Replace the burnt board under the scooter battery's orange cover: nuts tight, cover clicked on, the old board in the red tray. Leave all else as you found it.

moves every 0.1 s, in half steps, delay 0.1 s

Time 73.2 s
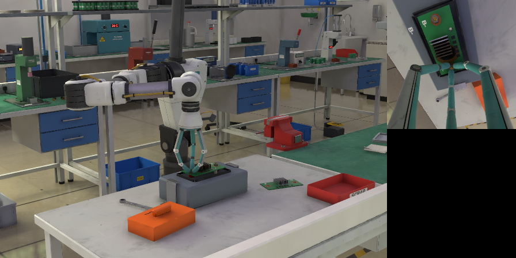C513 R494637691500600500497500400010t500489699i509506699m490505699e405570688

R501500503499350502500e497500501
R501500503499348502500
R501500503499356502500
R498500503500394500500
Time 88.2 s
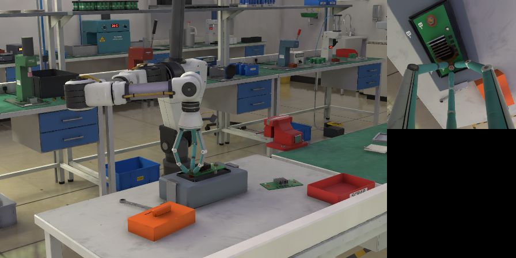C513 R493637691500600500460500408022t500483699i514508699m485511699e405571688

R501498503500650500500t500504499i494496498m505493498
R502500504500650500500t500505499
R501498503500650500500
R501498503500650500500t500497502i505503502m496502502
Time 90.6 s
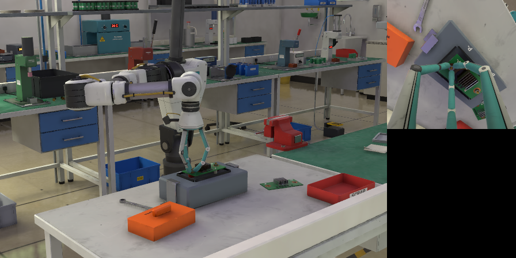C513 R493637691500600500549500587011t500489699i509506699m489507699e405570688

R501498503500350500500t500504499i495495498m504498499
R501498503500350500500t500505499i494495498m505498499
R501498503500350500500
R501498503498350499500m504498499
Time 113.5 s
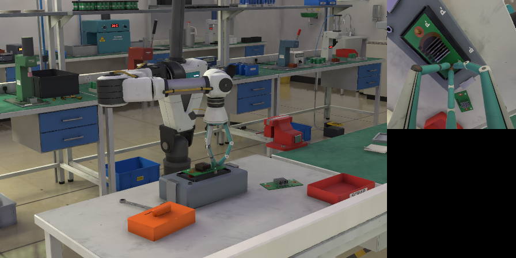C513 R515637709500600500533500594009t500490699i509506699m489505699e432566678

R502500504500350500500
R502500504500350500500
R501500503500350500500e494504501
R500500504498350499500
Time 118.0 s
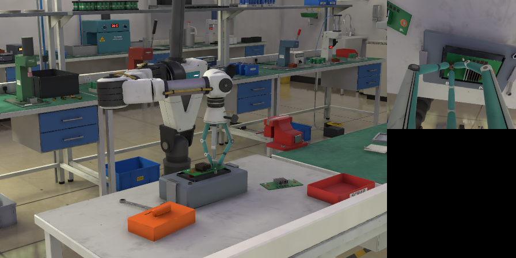C513 R515637709500600500403500477013t500487698i511506698m489507698e433567678

R501498503500650500500m496502502e496496502
R499498502500650500500i502501501
R498500503502650501500
R500500504502650501500
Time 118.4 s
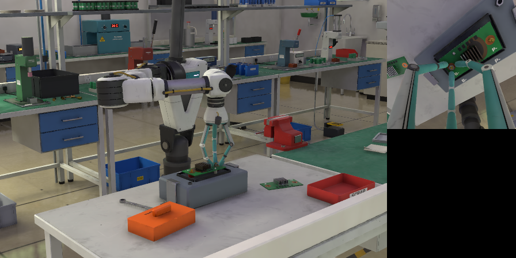C513 R515637709500600500422500562021t500483699i515508699m486509700e432567678

R501500503500650500500i500501500e496494502
R501500503499650502500m499499500
R501500503499650502500i500502501
R501500503500650500500
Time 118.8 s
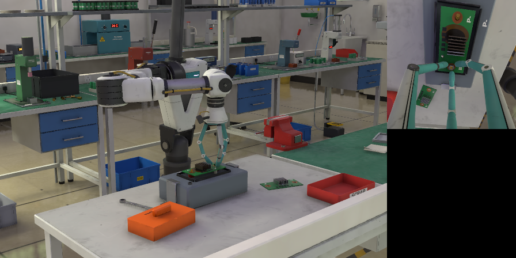C513 R515637709500600500491500600021t500483699i515508699m486509699e433566678

R501500503500650500500
R501500503500642500500t500502500i498499500m502499500e492498502
R501500503500604500500t500504500i495498500m504498500
R501500503500560500500t500504500m504498500
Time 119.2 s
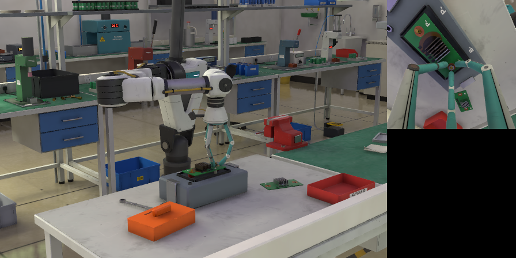C513 R515637709500600500565500576019t500484699i514507699m486508699e432565678

Rt500504500i496498500m504498500
R501500503500500500500t500504500i496498500m504498500
R501500503500456500500t500505500i496498500m500499500
R501500503500410500500t500502499i497499499m503498499
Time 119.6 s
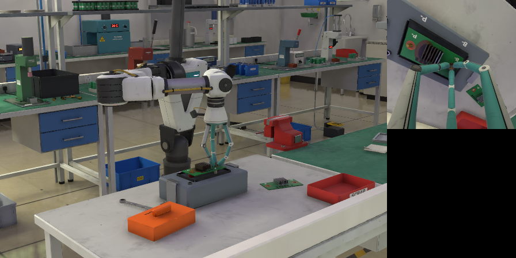C513 R515637709500600500576500565011t500488700i510505700m490506700e432565678

R501500503500374500500t500505498i493496497m508496497
R502500501500358500500i495495497e493506500
R501500503498350499500m508498497
R501500503498348499500
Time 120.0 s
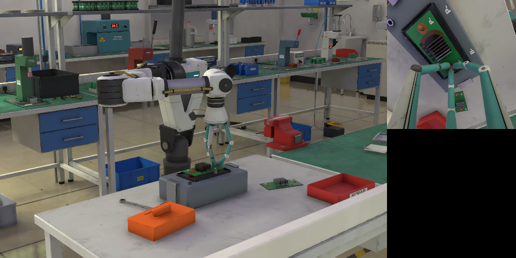C513 R515637709500600501524499597010t500489699i509505699m490505699e433566678

R501500503498348499500e492502502
R501500503500350500500
R501500503500350500500
R501500503500350500500
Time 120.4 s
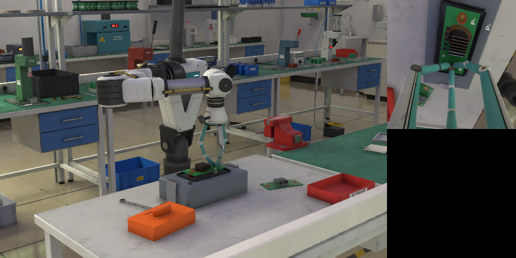C513 R515637709500600500454500589009t500489699i509505699m490506699e432566678

R501500503500350500500e494504501
R501498503500350500500
R500498504500350500500
R500500504500350500500
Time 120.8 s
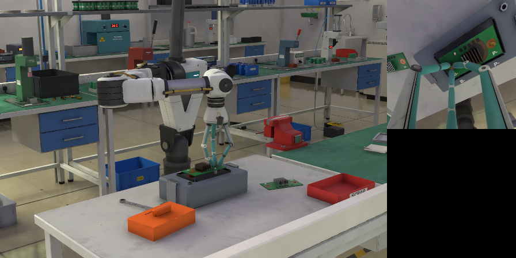C513 R515637709500600500402500518009t500489699i510505699m491506699e433567677

R500500504500350500500e494504501
R501500503500350500500
R501498503500350500500m505497499
R499500502501350498500
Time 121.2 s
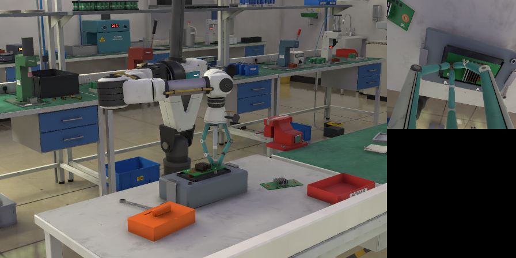C513 R515637709500600500419500442009t500489699i510505699m491506699e433567677

R499500502501350498500e489506502
R498500503500350500500
R500500504500350500500
R501500503500350500500e494502501
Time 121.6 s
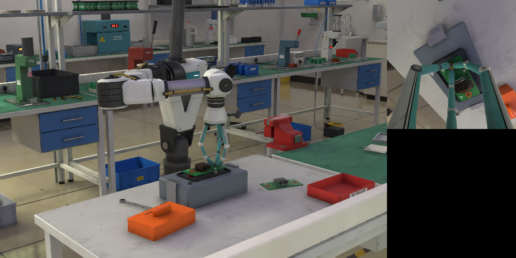C513 R515637709500600500477500403009t500489699i510505699m490506699e433568677

R501500503500350500500
R499500502500350500500
R501500503500350500500
R499500502500356500500e492502502
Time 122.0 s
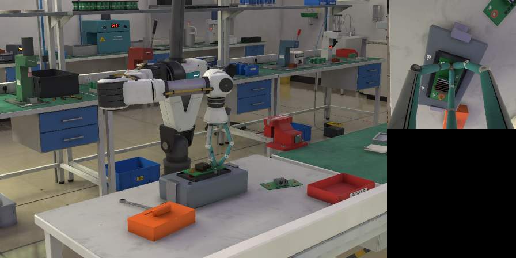C513 R515637709500600500554500416010t500489699i510505699m490506699e433568677

R501500503500394500500
hold
hold
R499500502500492500500i494495498m507498498
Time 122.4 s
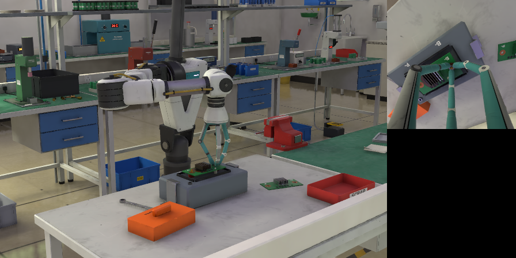C513 R515637709500600500594500465009t500489699i510505699m490506699e433568677

hold
hold
hold
Rt500503498i495497498m504497498
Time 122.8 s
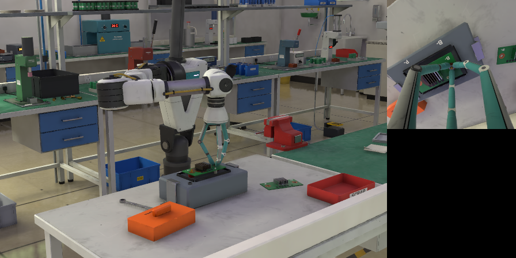C513 R515637709500600500595500468009t500489699i510505699m491507699e433568677

R501500503500510500500t500501500i498499500m501499500
R501500503500548500500t500499500i501500500m499500500
R501500503500590500500t500499500i501501500m499501500
R501500503500626500500t500498500i502501500m498501500
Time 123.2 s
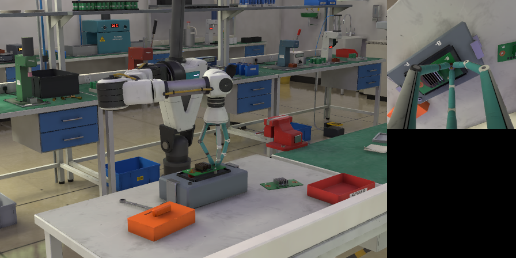C513 R515637709500600500588500452012t500488699i511505699m490508699e433568677

R501500503500644500500t500497500i502502500m497501500e492496502
R501498503500650500500t500496500i503503500m496501500
R501498503500652500500i503503500m496501500
R501498503500652500500i503503500m496501500
